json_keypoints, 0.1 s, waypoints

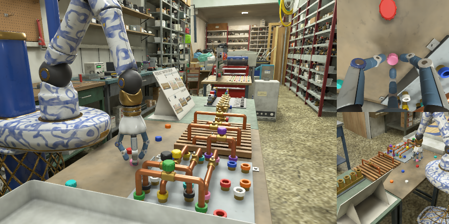R 404 -68 1, 0 0 -100, 100 1 0, 37, tips 0 -27 147, 23 13 147, -23 13 147. Base. Camera 738 -719 338, -30 92 -24, 95 31 -1
{"arm": {"points": [403.8, -67.7, 120.6, 375.5, -67.9, 0.5, 432.5, -67.5, 0.6], "thumb": [0.0, -26.8, 146.7], "index": [23.0, 13.1, 146.9], "middle": [-22.6, 13.2, 146.8]}, "base": [0.0, 0.0, 0.000]}

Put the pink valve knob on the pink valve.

{"arm": {"points": [403.3, -67.1, 108.6, 380.3, -67.8, -11.6, 427.7, -67.5, -11.3], "thumb": [0.0, -21.8, 146.7], "index": [18.1, 10.1, 146.9], "middle": [-17.6, 10.2, 146.8]}, "base": [0.1, 0.0, 0.000]}
